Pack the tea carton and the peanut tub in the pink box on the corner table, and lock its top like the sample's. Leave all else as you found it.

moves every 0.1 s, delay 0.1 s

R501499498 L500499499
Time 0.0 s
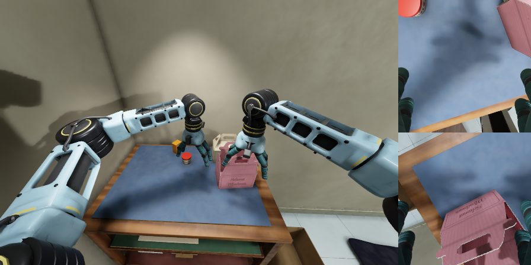C531 R540582334500600500410500543112t519434631i519566631m481566631r481434631e580540270 L496591357500600500590500457112t519566631i519434631m481434631r481566631e428547323

R500497498 L500496499
R500490498e498491501 L500489499e502491501
R500482498e499483501 L501481498e502482501
R500477498e499477501 L501477498e501476501
R501480498e499480501 L501480498e501479501
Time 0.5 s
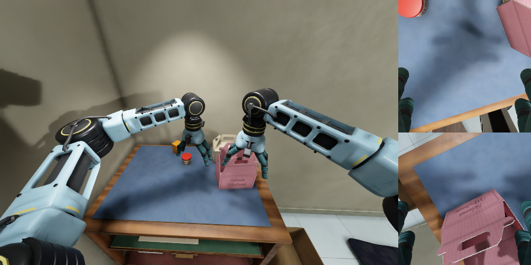C532 R540581334500600500410500543112t519434631i519566631m481566631r481434631e580540270 L496590357500600500590500457112t519566631i519434631m481434631r481566631e428547323

R501487498 L500487498
R501494499 L500494499
hold
hold
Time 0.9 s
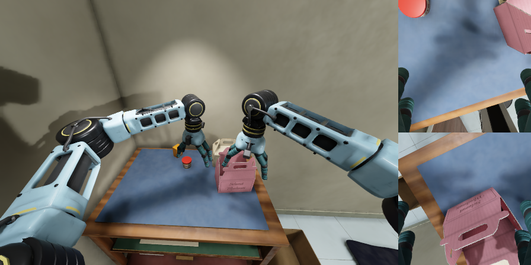C531 R540582334500600500410500543112t519434631i519566631m481566631r481434631e581541271 L496591357500600500590500457112t519566631i519434631m481434631r481566631e428547323

hold
hold
B504497505
B514489519
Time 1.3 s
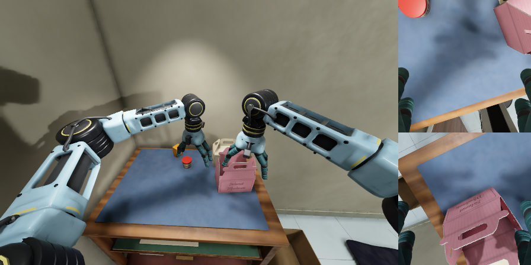C531 R540582334500600500410500543112t519434631i519566631m481566631r481434631e580541270 L496591357500600500590500457112t519566631i519434631m481434631r481566631e428547323

B528479536
B538472550
B543469555
B540470552
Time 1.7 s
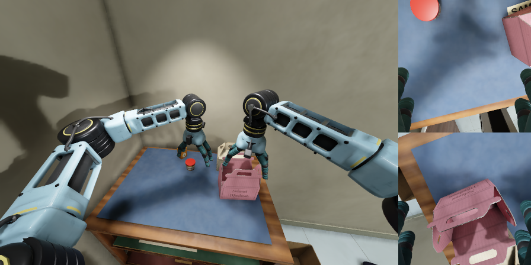C531 R541582335500600500410500543112t519434631i519566631m481566631r481434631e580541268 L497591357500600500590500457112t519566631i519434631m481434631r481566631e429547324

B532476541
B518486525
hold
hold
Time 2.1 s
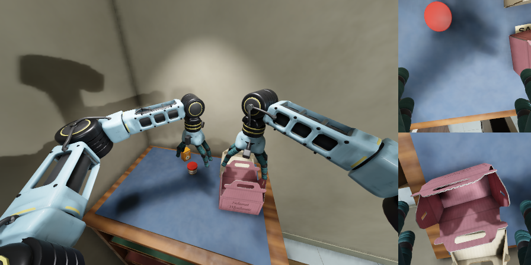C532 R540582334500600499410500543112t519434631i519566631m481566631r481434631e579540269 L495591356500600500590500457112t519566631i519434631m481434631r481566631e426547322

hold
hold
hold
hold
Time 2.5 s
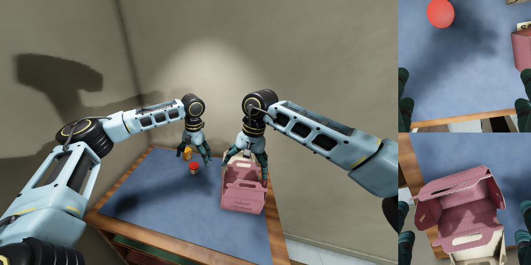C531 R541582335500600500410500543112t519434631i519566631m481566631r481434631e581541271 L496591357500600500590500457112t519566631i519434631m481434631r481566631e429547323

hold
hold
R500497498500493500500t500506500i500494500m500494500r500506500 L497505504501500498500t500494500i500506500m500506500r500494500
R502496500500486499500t500512500i500488500m500488500r500512500 L496513512501500495500t500488500i500512500m500512500r500488500
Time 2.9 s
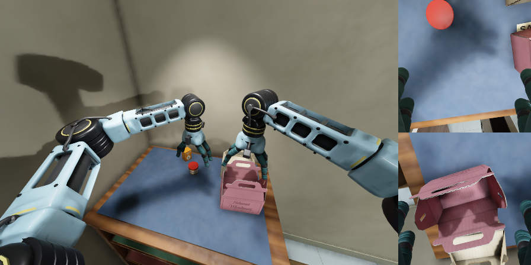C531 R540582334500600500409500542112t519436631i519565631m481565631r481435631e580541271 L496591357501600500590499457112t519565631i519435631m481435631r481565631e428547323

R504493502500474499500t500511500 L492525524502501491500t500488500i500512500m500512500r500488500
R504491503500465498500t500511500i500489500m500489500r500511500 L489534532503501487500t500489500i500511500m500511500r500489500
R506490504500456497500t500511500i500489500m500489500r500511500 L485543539504502484500t500489500i500511500m500511500r500489500
R507491504500451497500t500511500i500489500m500489500r500511500 L484549541505502482500t500490500i500511500m500511500r500489500
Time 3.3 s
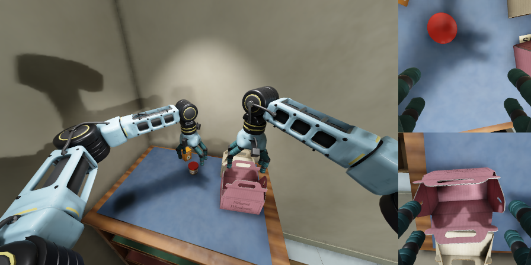C531 R541580335501600500401501515087t519449631i519552632m481552632r481448632e579540271 L494599365510599501590491456087t519551631i519448631m481448631r481552631e425550322

R508494505501447497500t500511500i500490500m500490500r500510500 L485550538505502482500t500498500i500504500m500504500r500496500
R509498506501446497500t500511500i500490500m500490500r500510500 L487546532505501484500t500497500i500503500m500503500r500497500
R508504505502446497500t500511500i500489500m500489500r500511500 L491536523504501488500i500503500m500503500r500497500
R507509504502446497500t500512500i500489500m500489500r500511500 L494526516503500491500t500493500i500508500m500508500r500492500
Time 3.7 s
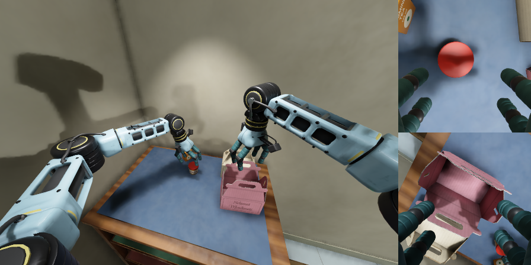C532 R544578338504600502409505458061t519463632i519540632m481540632r481460632e578539271 L490615377529596505586477454073t519544631i519455631m481455631r481545631e420558320

R505512502502446497500t500512499i500489499m500489499r500511499 L497515508t500499500i500501500m500501500r500499500
R505513501503447498500t500511499i500488499m500488499r500512499 Lt500495500i500507500m500507500r500493500
R505513501503452498500t500506500i500488500m500488500r500512500 Lt500502500i500498500m500498500r500502500
R504511500502458499500t500504500i500495500m500495500r500505500
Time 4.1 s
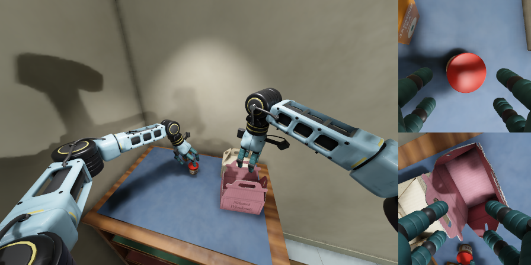C532 R546582339504600507448508415034t519477631i519527631m481527631r481473631e581541270 L489620380534594506584472453063t519540631i519460632m481460632r481540632e419562319

R503508500502468499500i500495500m500495500r500505500
R502506500501478500500t500504499i500496499m500496499r500504499
R501503499501488500500t500501500i500499500m500499500r500501500
Ri500499500m500499500r500501500
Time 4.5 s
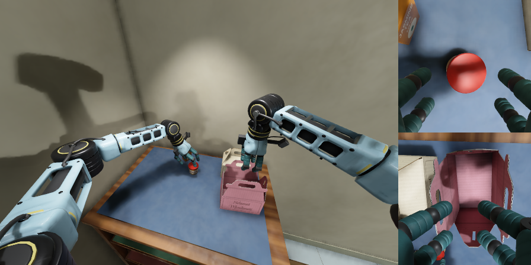C531 R546585340502599510481510402024t519481631i519521631m481521631r481479631e584543269 L489620380534594507584472453069t519542631i519458632m481458632r481542631e419562319

hold
Rt500499500
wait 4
R501499497 L501498497
hold
hold
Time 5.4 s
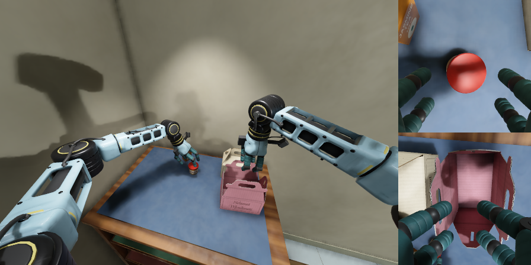C532 R546585340502599510484511402025t519479631i519521631m481521631r481479631e585543269 L489620380534594507584472453069t519542631i519457632m481457632r481543631e419562319

hold
hold
R498501497 L503507499
R496506497 L505516500e507502503
R496517497501499500500 L509524500
